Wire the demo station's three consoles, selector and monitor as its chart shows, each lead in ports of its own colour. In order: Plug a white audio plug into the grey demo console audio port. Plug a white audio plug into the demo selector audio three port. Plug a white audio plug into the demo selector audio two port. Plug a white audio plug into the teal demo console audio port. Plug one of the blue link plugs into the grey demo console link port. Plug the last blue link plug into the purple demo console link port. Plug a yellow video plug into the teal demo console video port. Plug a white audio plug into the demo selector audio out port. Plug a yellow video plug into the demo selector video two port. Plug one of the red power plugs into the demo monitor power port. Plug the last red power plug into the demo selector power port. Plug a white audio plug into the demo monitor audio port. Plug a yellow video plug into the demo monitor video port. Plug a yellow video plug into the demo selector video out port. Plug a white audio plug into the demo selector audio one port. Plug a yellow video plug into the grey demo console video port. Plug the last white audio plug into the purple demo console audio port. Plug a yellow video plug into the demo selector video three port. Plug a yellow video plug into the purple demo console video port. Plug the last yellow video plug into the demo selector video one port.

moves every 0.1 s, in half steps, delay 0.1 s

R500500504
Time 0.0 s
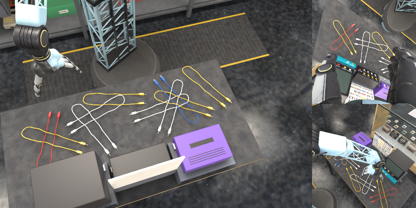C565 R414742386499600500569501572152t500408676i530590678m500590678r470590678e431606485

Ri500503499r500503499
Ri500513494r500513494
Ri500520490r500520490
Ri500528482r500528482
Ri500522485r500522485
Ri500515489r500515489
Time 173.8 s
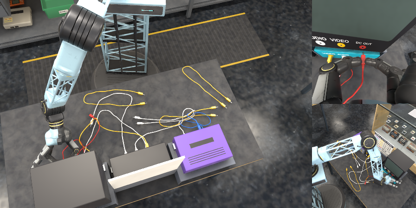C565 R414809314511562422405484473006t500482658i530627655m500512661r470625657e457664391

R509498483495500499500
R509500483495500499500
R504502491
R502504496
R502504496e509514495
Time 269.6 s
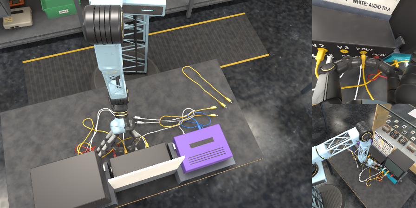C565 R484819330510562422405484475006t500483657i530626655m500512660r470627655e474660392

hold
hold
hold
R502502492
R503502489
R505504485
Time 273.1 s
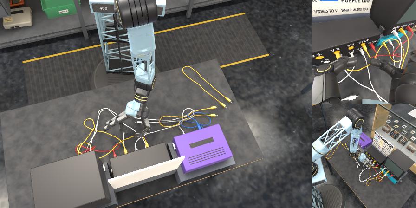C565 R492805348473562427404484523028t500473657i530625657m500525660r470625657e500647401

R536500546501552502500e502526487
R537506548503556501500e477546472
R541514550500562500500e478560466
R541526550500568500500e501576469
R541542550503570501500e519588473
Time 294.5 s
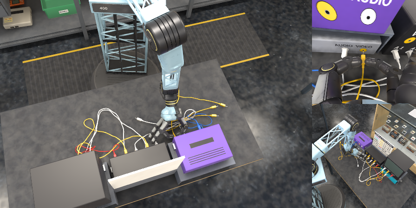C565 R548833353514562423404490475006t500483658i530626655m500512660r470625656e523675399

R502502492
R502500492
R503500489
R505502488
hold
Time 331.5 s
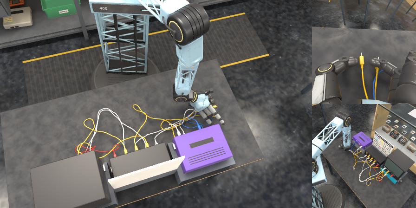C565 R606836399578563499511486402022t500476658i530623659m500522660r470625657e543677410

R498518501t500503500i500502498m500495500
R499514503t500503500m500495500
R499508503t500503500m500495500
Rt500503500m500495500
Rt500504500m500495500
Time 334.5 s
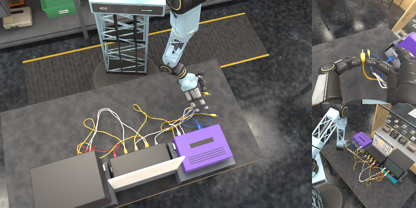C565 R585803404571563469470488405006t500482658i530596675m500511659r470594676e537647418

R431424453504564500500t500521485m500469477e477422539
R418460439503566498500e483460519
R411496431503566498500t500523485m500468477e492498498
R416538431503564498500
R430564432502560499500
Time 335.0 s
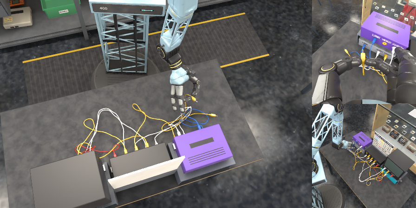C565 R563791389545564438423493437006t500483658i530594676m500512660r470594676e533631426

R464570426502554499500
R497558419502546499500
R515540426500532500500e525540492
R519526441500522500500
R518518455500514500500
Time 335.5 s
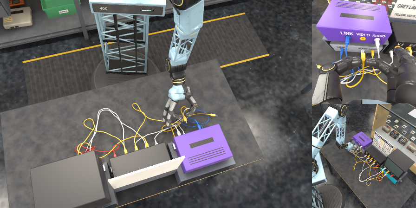C565 R558805369519565426404495472006t500483658i530594676m500512660r470594676e538644420

R512514465
R508508482
Rt500519486i500498501m500471480r500498501
Rt500516489i500494502m500475485r500493502
Rt500513492i500493503m500480489r500493503
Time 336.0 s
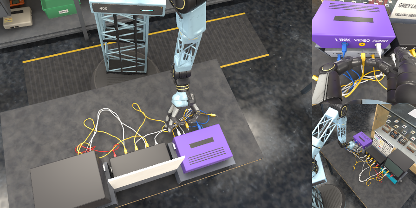C565 R560808362515565425403495476006t500483658i530594677m500512660r470594677e540647420

Rt500512493i500510496m500482491r500510496
Ri500521489r500521489
Rt500512492i500521489r500521489
Ri500520487r500520487
Ri500519486r500518487
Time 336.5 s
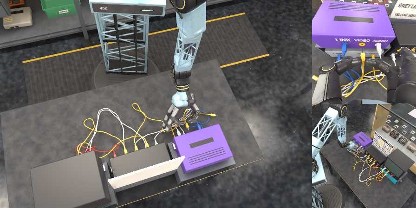C565 R560808362515565425403495476006t500483658i530610669m500512660r470609669e540647420

Rr500515488
Ri500508493
Rm500482490
hold
hold
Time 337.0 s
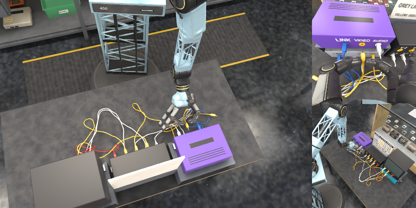C565 R560808362515565425403495476006t500483658i530626656m500512660r470626655e540647420

R503500494500504500500
R507500489498506501500
R507500489
R506500490
R502500492
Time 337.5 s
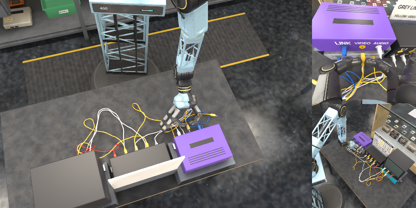C565 R561808360513564425403495478006t500483658i530626656m500512660r470626655e541648420

R500502493
R501504495
R503506494
R503504494
R504500491
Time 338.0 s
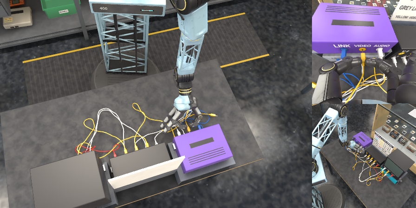C565 R562808358513564425403494478006t500483658i530626656m500512660r470626655e541649420

R504500486
R502502487
hold
R501500495
hold
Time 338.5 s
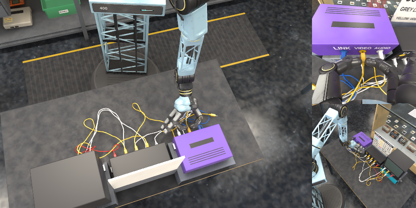C565 R562808356513564425403495478006t500483658i530626656m500512660r470626655e540649419

hold
hold
R500502493
R503504489
R503504485
R505504481
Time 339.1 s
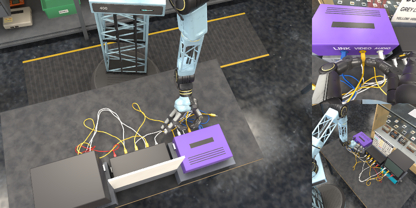C565 R562808356514565425403495478006t500483658i530626656m500512660r470626655e540649419

R507504480
R507504480
hold
hold
R500504493
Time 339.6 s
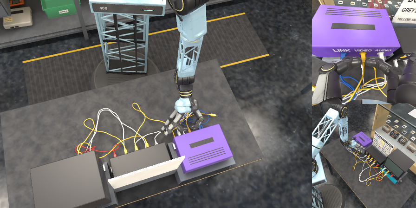C565 R563808354514565425403495477006t500483657i530626656m500512660r470626655e539649418

R499502498
R498502501
R499500503
hold
R499502503
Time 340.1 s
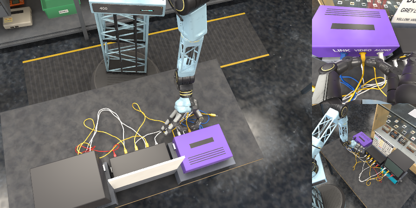C565 R563808354514564425403495478006t500483658i530626656m500512660r470626655e540649419

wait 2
R499502503500502500500t500506497m500490496
Rt500500499m500499500
R499500503t500499500m500501500
Re504506500
R499502503500500500500t500499500
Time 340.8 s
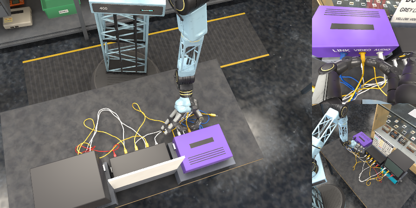C565 R562808355513564425402495479009t500481658i530626656m500513661r470626655e540649419

R500500504t500498500m500501500
R498488517500502500500t500494499m500505499
R501476530500504500500t500490499i500499501m500510499r500499501
R518472547499514503500t500491500m500510500
R538478557500526504500t500496500m500507500
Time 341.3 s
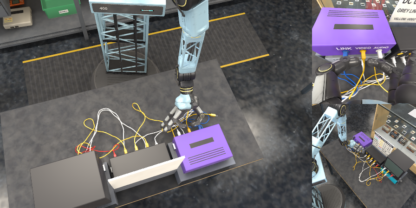C565 R563804359511565425402495481021t500475657i530626656m500520660r470626656e541646421

R553492555502534503500r500499501
R559502542502536503500e547518533
R559506533502536503500e522532501
R559508533502536503500e507542480
R566506538502542503500e504556467
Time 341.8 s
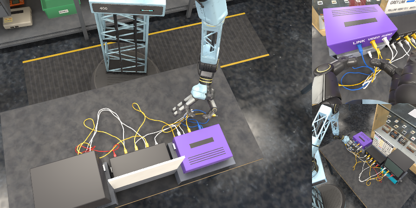C565 R576803370487566426401493511029t500473657i530625657m500525660r470625657e553646432

R574502540502550503500e507570464
R577506541505554504500e522580478
R574514540505554504500e536588495
R574518540504554502500
R567530535504550502500
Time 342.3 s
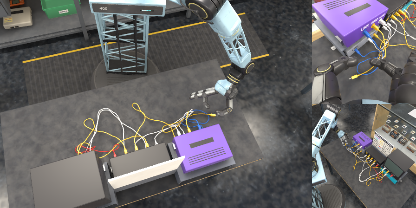C565 R595805381453567442417489555029t500473658i530625657m500525660r470625657e558663428

R557540529503544501500
R550548526503542501500
R544554523503540501500e535614524
R537564520502534499500
R528566516502528499500e527614531
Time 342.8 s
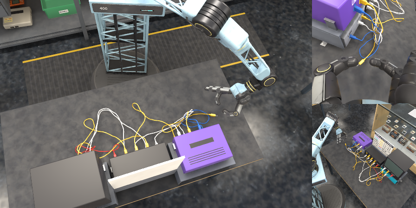C565 R610817389434568469446486583029t500473658i530625657m500525660r470625657e569691432

R510562508502520499500
R498550501499512498500
R493528500
R496510500
R498500501
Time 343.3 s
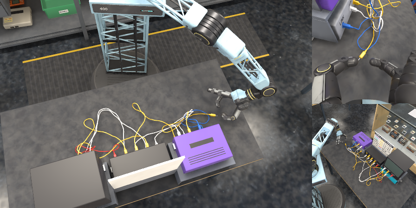C565 R612829390430569479458485590029t500473658i530625657m500525660r470625657e573711437

R498500501500500500500
hold
hold
R486508499500512500500t500498500m500502500
R473516493500524500500m500503500
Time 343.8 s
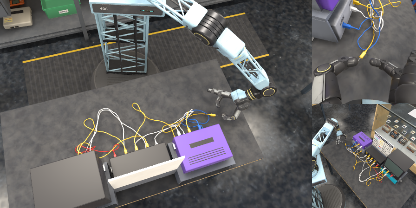C565 R612829390430569479459485590029t500473658i530625657m500525660r470625657e573711437

R468526489500524500500
R472528491500518500500
R480528498500510500500
R488526500500504500500
R494524501
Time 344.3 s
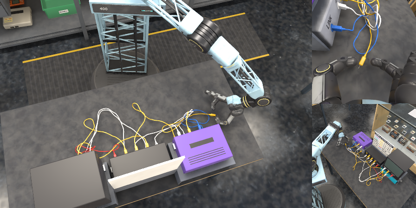C565 R605836388428569491474485595033t500471657i530625657m500528660r470625657e569720433

R497518502
R498510504
Rt500499501
hold
R499502503t500498501
Rt500501501m500498500
Rt500504501m500495500
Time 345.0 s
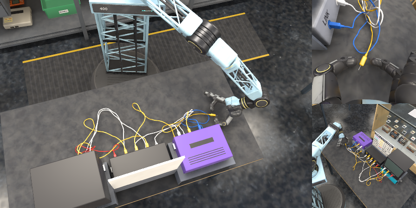C565 R605839388428569491474486596033t500471657i530625657m500528660r470625657e569723434

R499502503500500500500
Rt500504500m500495500
Rt500503500m500495500
Rt500503500m500495500
Rm500495500
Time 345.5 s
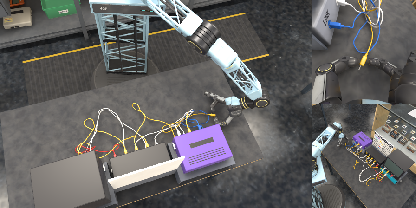C565 R605839388428569491474486596023t500475658i530625657m500522660r470625657e569724434

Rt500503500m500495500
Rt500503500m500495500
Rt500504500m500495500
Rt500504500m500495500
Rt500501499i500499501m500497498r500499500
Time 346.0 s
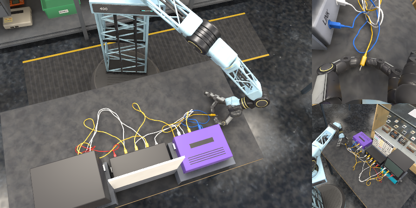C565 R605839388428569491474486596013t500479658i530625657m500515660r470625657e569724434

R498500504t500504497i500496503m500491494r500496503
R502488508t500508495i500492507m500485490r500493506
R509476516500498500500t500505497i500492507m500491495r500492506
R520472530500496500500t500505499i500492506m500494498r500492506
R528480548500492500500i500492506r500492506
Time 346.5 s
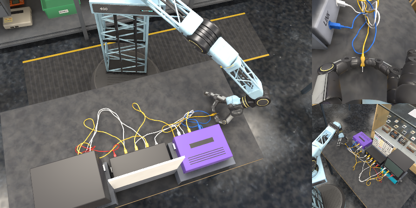C565 R606836389428569490474486595007t500481657i530619662m500511658r470619662e569721434

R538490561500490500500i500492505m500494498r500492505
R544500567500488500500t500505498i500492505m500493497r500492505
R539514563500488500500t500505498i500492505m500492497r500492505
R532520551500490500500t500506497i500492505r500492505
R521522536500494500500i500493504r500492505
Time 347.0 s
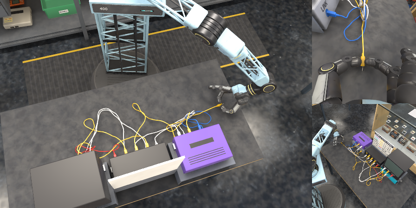C565 R616835404429569484465486592006t500482658i530607670m500511660r470607670e576718442

R515520526m500491495r500491504
R506514515500498500500t500507497i500497501m500490495
Rt500508496i500497501m500488493r500493503
Rt500509495i500497501m500486492r500494503
Rt500510495i500496501m500484491
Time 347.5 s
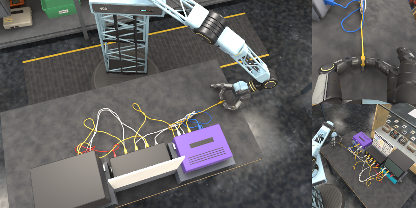C565 R620838409429568483461483591005t500482658i530599675m500511660r470601673e578723447

Rt500508496i500498501m500487493r500496502
R500508504494502497500t500503499i500501500m500496498r500499501
Rt500499500i500503499m500501500r500501500
Rr500499500
Rt500498500m500501500r500499500
Rt500498500m500502500r500498501
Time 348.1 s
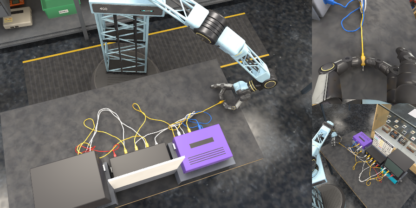C565 R620838409430569483461483591007t500482658i530598675m500512661r470603672e578723447

R499502503t500496500m500504500
R498488504495496499500t500494500i500509495m500509500r500505498
R498476504496486500500t500491500i500516490m500511499r500511494
R496472505496468500500t500493500i500518489r500516489e511430503
R497478506496450500500t500497500i500515489r500515489e510416506
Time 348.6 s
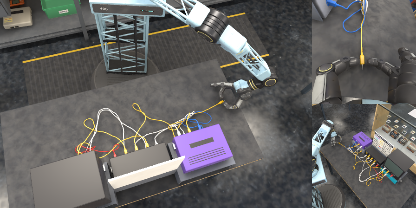C565 R620836409431569478457484589020t500476658i530605671m500519660r470608669e578718446

R496482509497438499500i500511491m500502500r500510492e510410506
R493488508497434499500i500508494r500506495
R492486507497432499500
R492486507498430501500i500503498
R491488505498432501500r500501499
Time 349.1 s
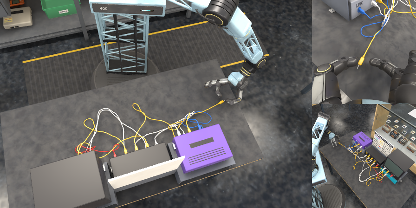C565 R619831409453568443416486553028t500473658i530624658m500524660r470624658e581693449

R489490504497432499500
R486490504497434499500
R486492504497438499500e502444527
R487494501497442499500e502454527
R488496500500446500500e495466507
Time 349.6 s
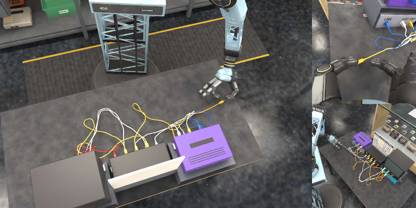C565 R618828409495566425401485494028t500473658i530625657m500524660r470624657e581674456

R486496496500450500500
R486496496499450498500
R487498498498450497500
R488498495498452497500
R490498494499452498500
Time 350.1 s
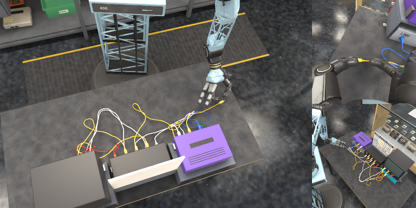C565 R615827409530565431416485449028t500473658i530625657m500524660r470624657e579667454

R489498493498450497500
R489498493498450497500e458504432
R489500493500450496500e454504429
R492498493500448496500
R492498491500448496500
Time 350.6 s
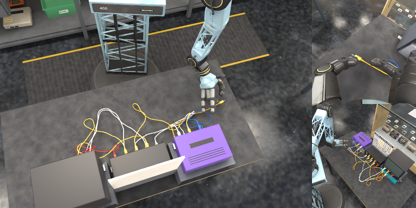C565 R613826408558565451447484417028t500473658i530625657m500524660r470624657e570666441

R491500489500448496500
R491502489500448496500e444514431
R494506490500448496500e448516438
R498510492501448497500e450522441
R502512492502448496500e451526443
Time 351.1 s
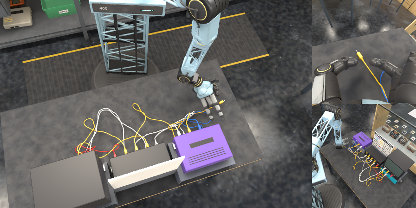C565 R611827407575563483491484402028t500473658i530625657m500524660r470625657e558667426

R509518492502454496500e465536456
R512524493501462497500
R511518498499478498500
hold
R501500502
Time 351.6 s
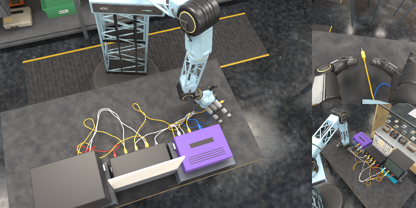C565 R612832407577563511526485405028t500473658i530625657m500524660r470625657e552674418

hold
R504502500502496499500e501510497
R515508498499476498500e529528518
R525514495499456498500e534546519
R522522499500464500500
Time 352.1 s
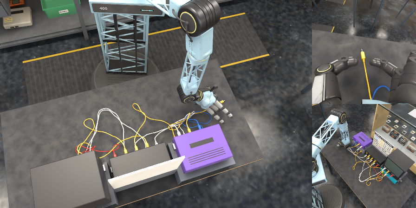C565 R613832406577562514529485406028t500473658i530625657m500524660r470625657e554676419

R512526497500482500500
R504516502500494500500
hold
hold
hold
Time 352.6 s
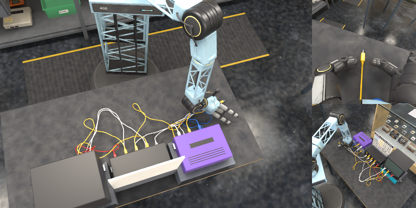C565 R617836406572562531549485414028t500473658i530625657m500524660r470625657e558683421

R498500501
hold
R503500505t500504500m500497500
R511500510t500505500m500495500
R513504511t500505500
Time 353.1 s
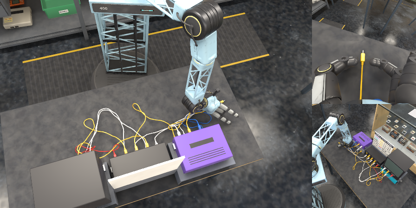C565 R617836407572562531549485414025t500474658i530625657m500523660r470625657e558683421

R508512507t500504500m500495500
R501518502t500503500m500495500
R498516501t500503500m500495500
R498510501t500503500m500495500
Rt500504500m500495500
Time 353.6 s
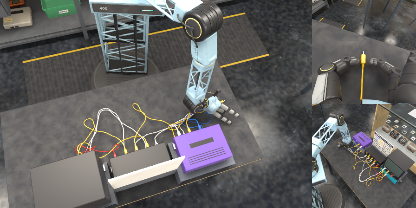C565 R619839407572562531549485414013t500480658i530625657m500516660r470625657e558685421

R498504501t500504500m500495500
Rt500503498m500495497r500499501
Rt500510493i500497503m500482488r500494505
Rt500518488i500493506m500472479r500493506
Rt500520486i500491508m500469476r500492506
Rt500521487i500492506m500468477r500492506
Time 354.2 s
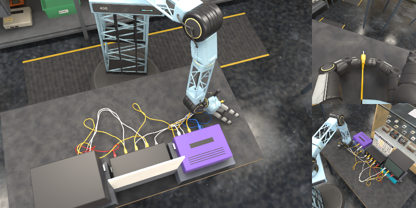C565 R619839407572562531549485414007t500482657i530622659m500512659r470622659e558686421

R498500504i500492506r500492506
R498492504i500493505r500492506
R499482503t500521486i500497502m500468476r500492506
R499470503r500492505
R501462502t500518488i500500499m500472480r500492505
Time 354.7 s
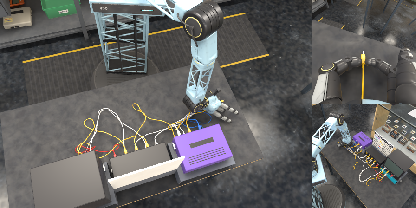C565 R618837407572562530549485414006t500483657i530607671m500512659r470613666e558684421

R499460503t500515491i500499501m500476484r500492505
R499470503t500512493i500499501m500481488r500492505
Rt500510495i500502499m500484491r500492505
Ri500502498r500491504
hold
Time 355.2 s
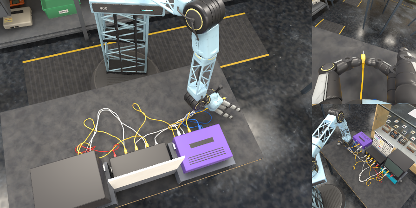C565 R618829407572562530549485414006t500482658i530604673m500512660r470602673e558676422

Ri500503498r500495502
R492492502i500497501
R481480504500502500500
R463470508500506500500e486470496
R441466514500512500500i500496502e481460495
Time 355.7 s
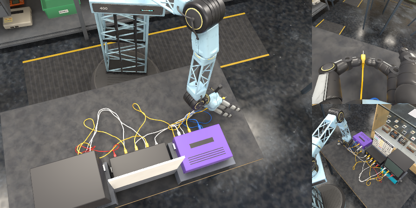C565 R617828408572562530549485414006t500482658i530602673m500512660r470594676e557674422

R420460517500522500500i500495502e468450489
R399454522500532500500t500511493m500483489e459442485
R386450523500538500500t500513492i500496502m500479487e454442485
R381452518500544500500t500515490m500476484e453450483
R383462506500548500500t500517489m500473481e453466479
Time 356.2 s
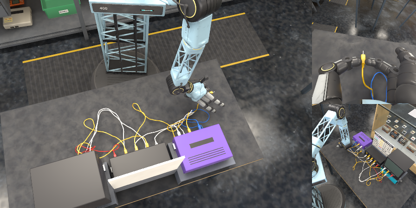C565 R594816411577562512527485405006t500482658i530596676m500512660r470594676e549658421

R384472487500552500500t500519487m500471478e454480473
R386482467500554500500t500521486m500468476e453496467
R392494450500556500500e454508462
R395502439500558500500e456514461
R395504436500560500500e455516463
